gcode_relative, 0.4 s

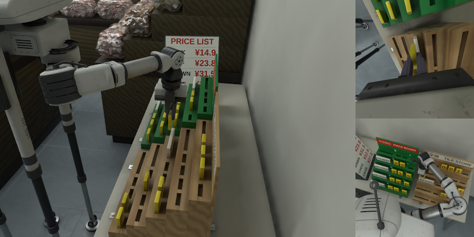R 652 -44 243, 0 0 -100, 100 1 0, 11. Base. Camera 761 -900 783, -8 84 -54, 99 12 3

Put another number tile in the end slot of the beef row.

G91 G1 X43.1 Y77.8 Z27.8 A0.2 B-0.1 C-0.1 S0.0
